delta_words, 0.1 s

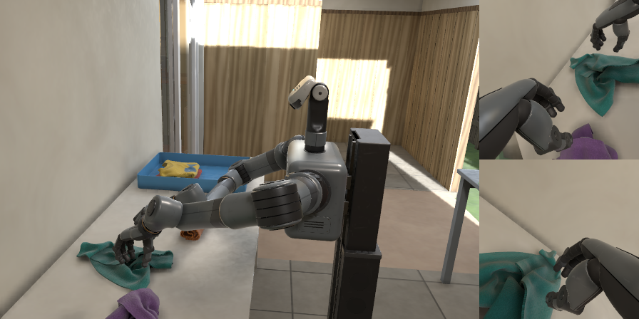R -308 694 1318, -34 94 5, -93 -35 11, 37, tips 17 20 123, 26 73 125, 6 73 124, -15 74 121. L -273 637 1047, -6 100 4, 86 7 -51, 38, tips 17 -19 124, 26 -74 124, 6 -74 124, -15 -75 121. Base. Camera 1605, 1 30 95, 100 -3 0

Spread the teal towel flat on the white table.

R left 23 down 20 near 25 cw 5 tipleft 2 close 1t500501500i500500500m500501500r500500500 L left 3 up 4 near 9 cw 1 close 1t500500500i500500500r500500500 B500500500
